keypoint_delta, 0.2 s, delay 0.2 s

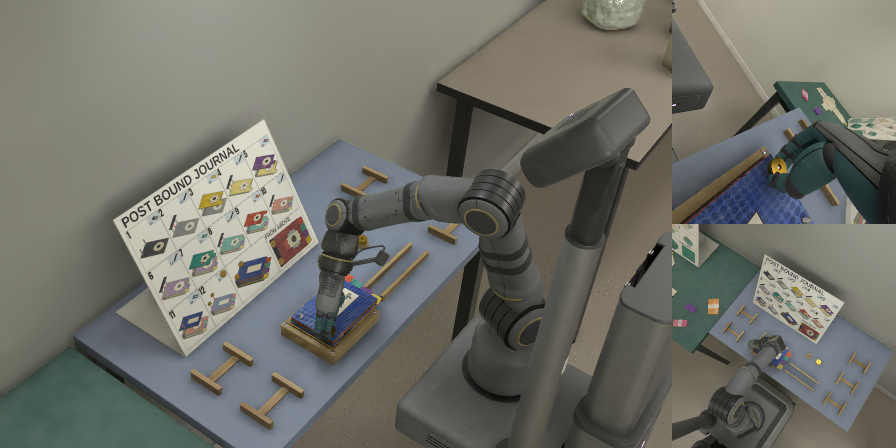R 30 1205 1124, 1 100 0, -37 0 -93, 14, tips 10 24 104, 15 52 105, 3 50 105. Base. Camera 1264, 2 64 76, 100 -4 0

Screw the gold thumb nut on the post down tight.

R498501501499500485501500516t507532485i501478490m501490495 B500500500
